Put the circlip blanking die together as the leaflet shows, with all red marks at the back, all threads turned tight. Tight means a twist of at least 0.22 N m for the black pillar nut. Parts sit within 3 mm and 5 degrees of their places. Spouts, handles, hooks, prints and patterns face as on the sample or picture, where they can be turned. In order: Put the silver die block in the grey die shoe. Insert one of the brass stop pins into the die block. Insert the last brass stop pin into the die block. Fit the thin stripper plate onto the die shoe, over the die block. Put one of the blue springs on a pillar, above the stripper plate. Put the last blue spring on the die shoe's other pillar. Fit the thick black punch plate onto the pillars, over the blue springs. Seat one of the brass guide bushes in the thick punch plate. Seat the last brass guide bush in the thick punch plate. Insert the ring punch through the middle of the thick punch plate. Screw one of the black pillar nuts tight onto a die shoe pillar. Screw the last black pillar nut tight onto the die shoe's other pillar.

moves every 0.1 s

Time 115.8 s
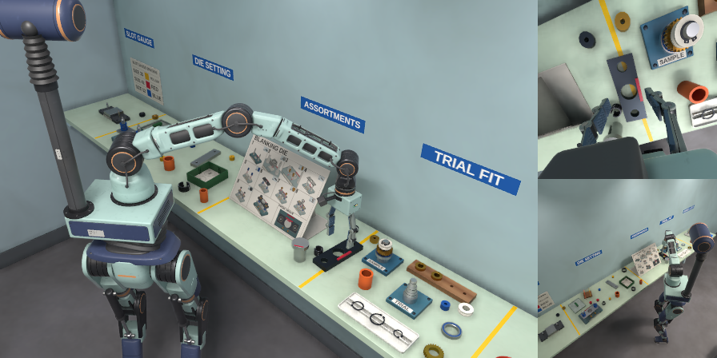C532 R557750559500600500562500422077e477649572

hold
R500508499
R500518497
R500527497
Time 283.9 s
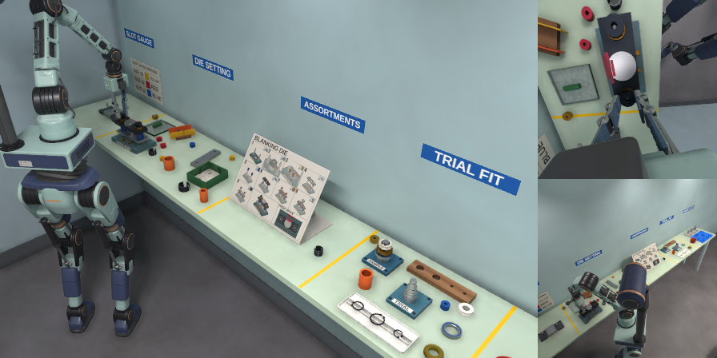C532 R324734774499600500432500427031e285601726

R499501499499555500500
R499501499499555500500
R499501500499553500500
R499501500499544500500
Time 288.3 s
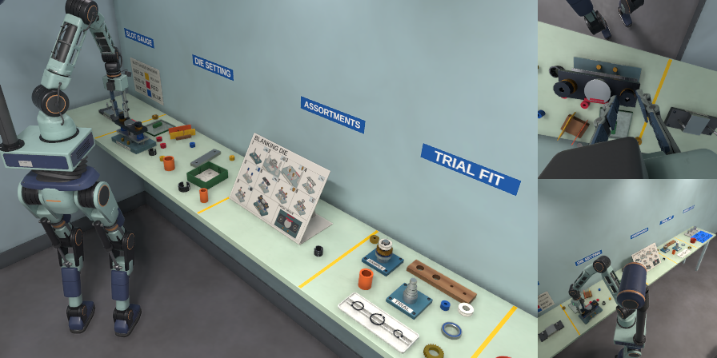C532 R323734773500600500405500530040e324601713

R500500500500531500500
R499500501500544500500
R499500501500551501500
R499500502500555501500
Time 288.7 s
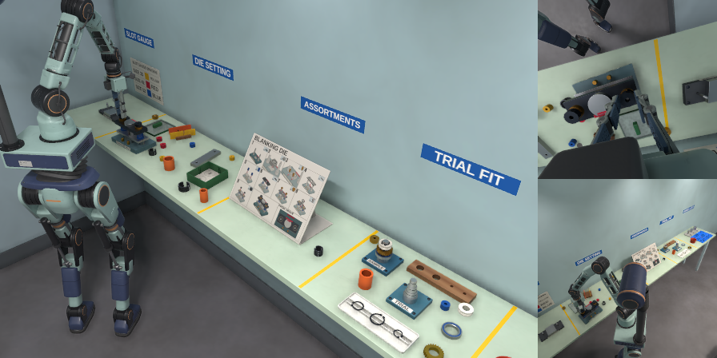C532 R323734774500600500431500572032e320600714

R500500502500556500500
R500500502500555500500
R500500502500554500500
R500500502500555500500
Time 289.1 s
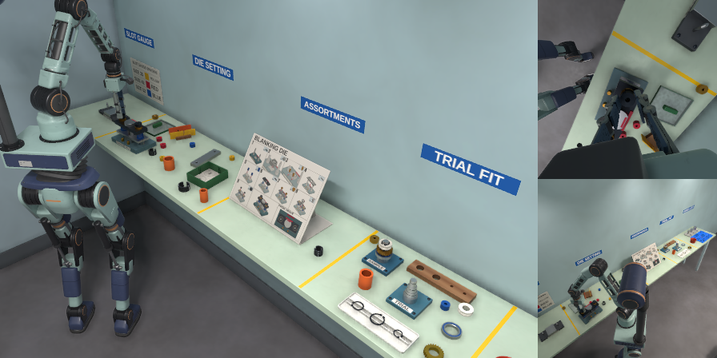C532 R323734774500600500517500599032e313599716

R501500502500555500500
R501500502500555500500
R501500502500555500500
R502500502500555501500e484500506
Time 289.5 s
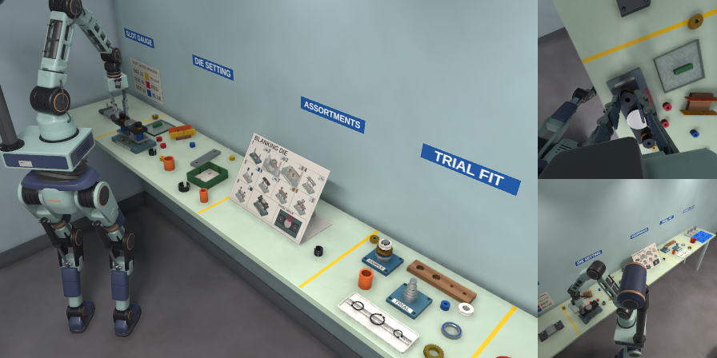C532 R323734774500600500584500554032e307598719

R502500501500555501500
R502500501500555501500
R502500501500555501500
R502500500500555501500
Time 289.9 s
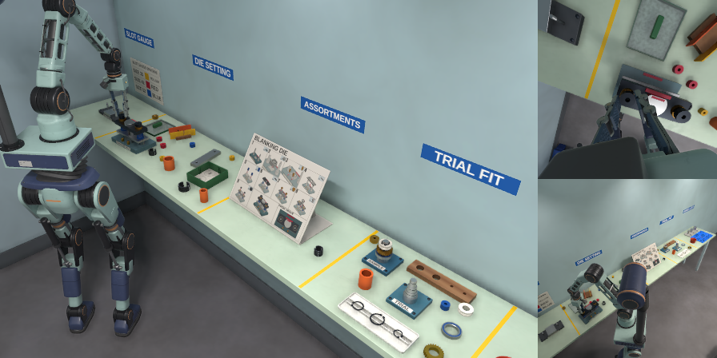C532 R323734774501600500597499476032e300598721

R502501500500556501500
R502501500500556501500
R502500499500555501500
R502501499500555501500
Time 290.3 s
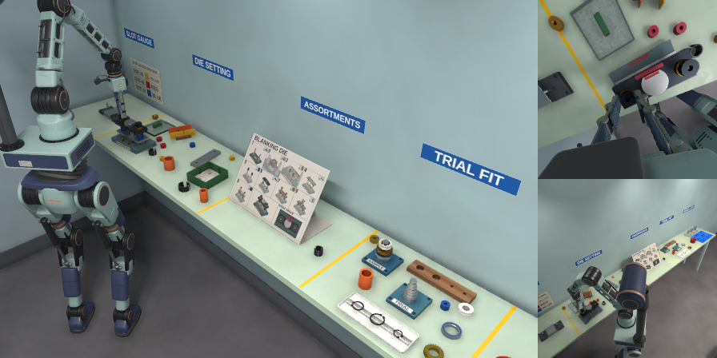C532 R324734774500600499547499412032e295599723

R501501499500555501500
R501501499500556500500
R501501499500555500500
R500501499500554500500
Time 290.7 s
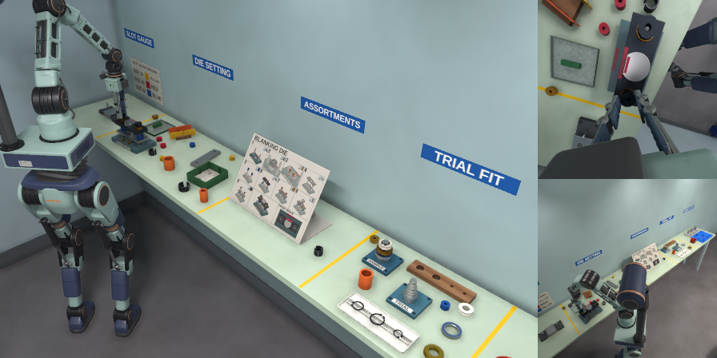C532 R324734774499600500468500405032e289600725

R500501499500556500500
R499501499499556500500
R499501499499555500500
R499501499499555500500
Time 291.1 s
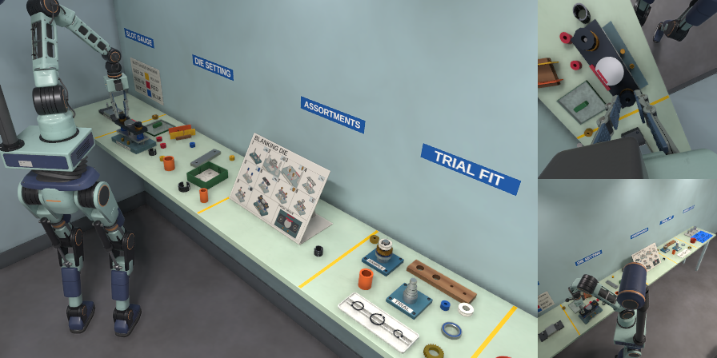C532 R324734774500600501409500460032e282602727

R499501500499554500500
R499501500499544500500
R499501500499533501500
R499501500499519501500
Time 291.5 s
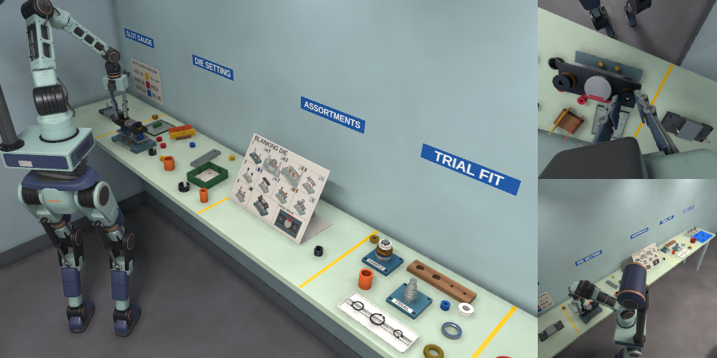C532 R323734774500600501403500525032e275605730

hold
hold
R500501500500486501510
R500501500500470500509
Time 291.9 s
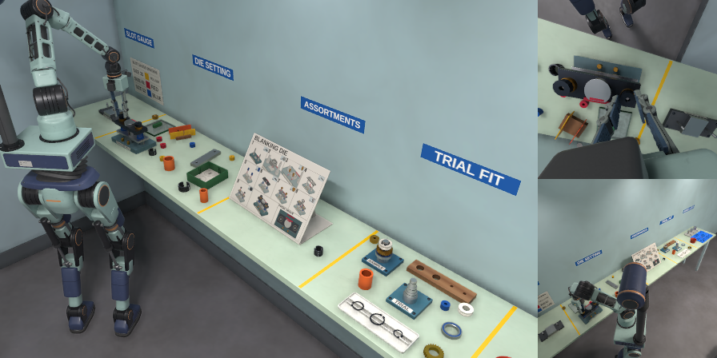C532 R323734774500600500403500523032e275605730

R501501500500458500500
R501500499500450500500
R502499500500447501500
R501499500500447501500
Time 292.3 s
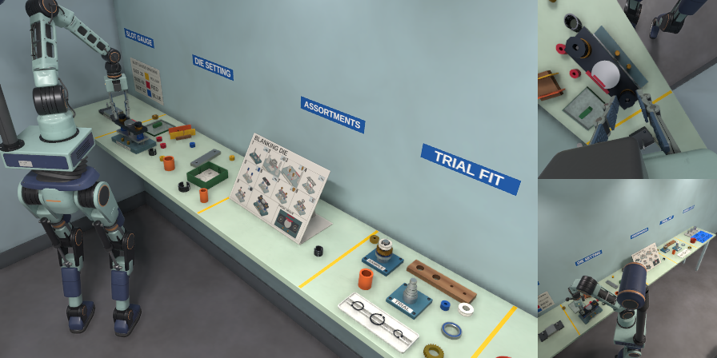C532 R324734773500600500407500464041e282603727

R501499501500448500500
R501500501501447500500
R501500501501446500500
R501500501500446500500
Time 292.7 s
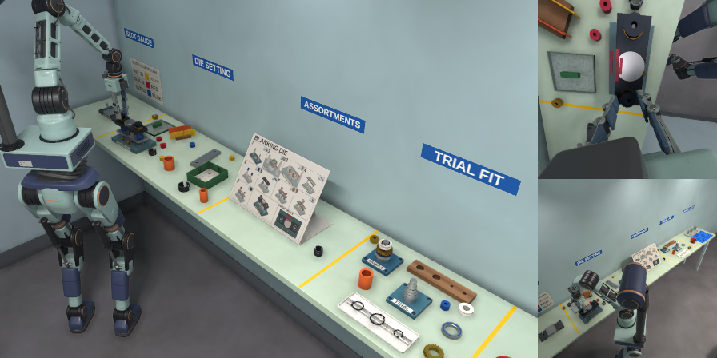C532 R324734774500600500470500404041e290600725

R500500501500447500500
R500500501500447500500
R500500501501447500500
R500499501501447500500
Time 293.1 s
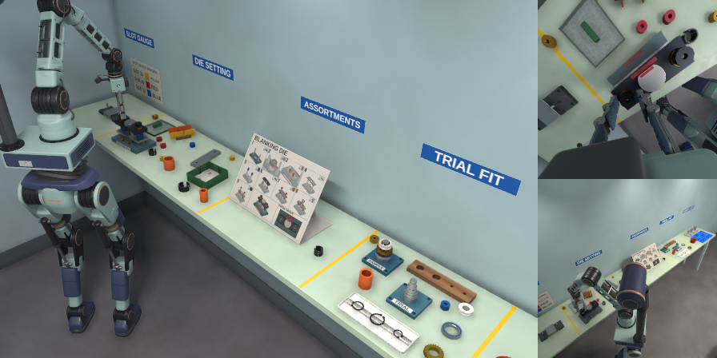C532 R324734774500600500547500412041e296599723

R499500501500447500500
R499500501500446500500
R499500501500447500500
R500500500500448500500
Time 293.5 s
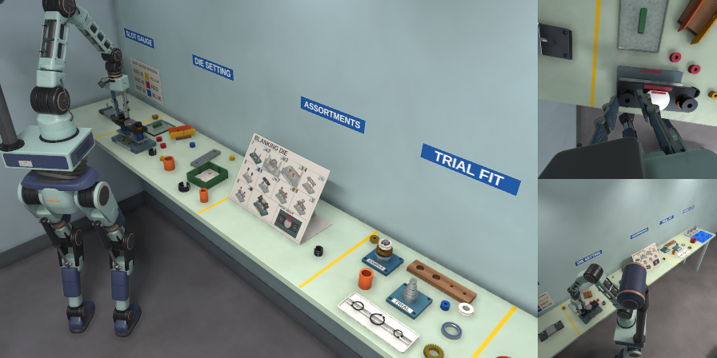C532 R324734774500600500596500472041e301599721

R499500500500456500500
R499500500500467500500
R500500500500482500500
hold
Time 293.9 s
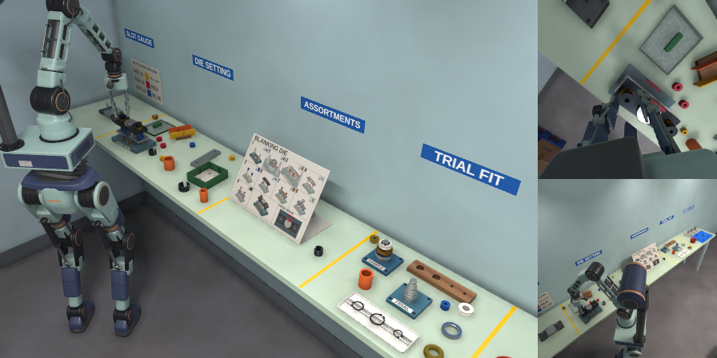C532 R323734774500600500598500522041e305599720

hold
hold
R500500500500514500460
R500500500500528500500
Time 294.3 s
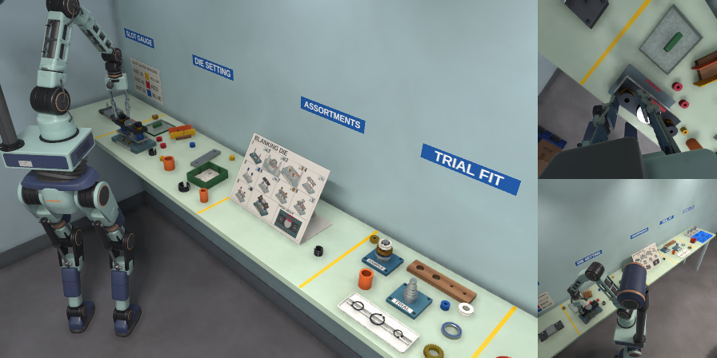C532 R324734774500600500599500514039e304599720

R500500500500538500500
R502500501500545500500
R502500500500548500500
R502500500500549500500
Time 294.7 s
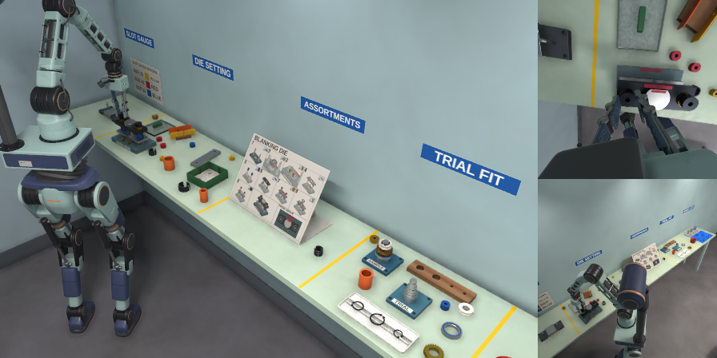C532 R323734774500600500588500453031e300599721

R502500500500550500500
R502500500500549500500
R501500499500550500500
R501500499500549500500
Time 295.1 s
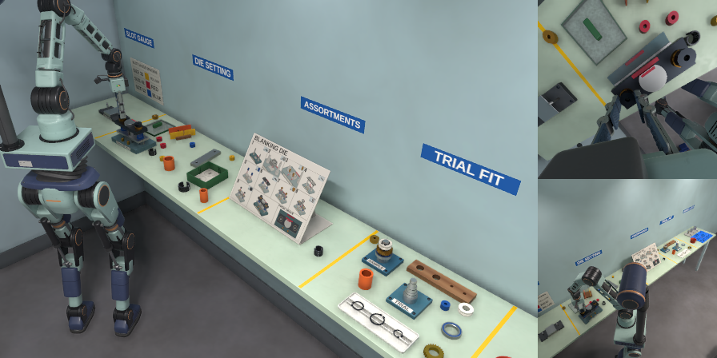C532 R324734774500600500533500406031e295599723

R501500499499549500500e483503506
R501500499499549500500
R501500499499549500500
R500500499499550500500
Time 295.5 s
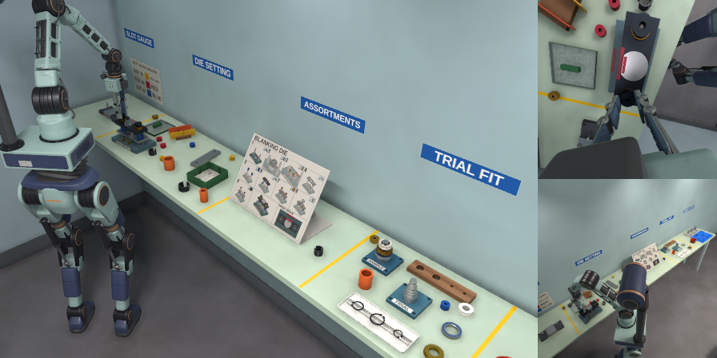C532 R324734774500600500462500407031e288600725

R500500499499550500500
R500500499499548500500
R500500499499537500500
R499500500500525500500
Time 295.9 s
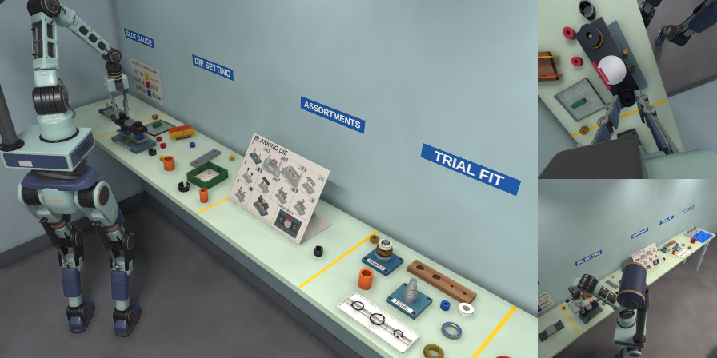C532 R324734774500600500417500444031e283602727

R500500500500515500500
hold
hold
R500500500500504500514
